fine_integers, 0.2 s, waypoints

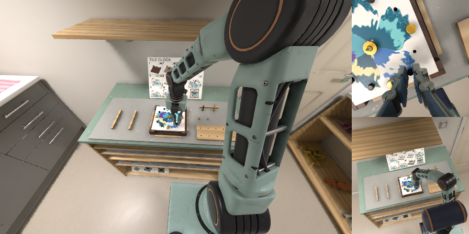R 421 161 954, 0 -1 -100, -16 -99 1, 11. Base. Camera -3 140 1491, 65 4 -76, 6 -100 0
42098,16147,95372,31196,-2488,7,1130,0,0,0

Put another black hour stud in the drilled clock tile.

41539,17154,95352,31251,-2533,40,655,-51,14,4
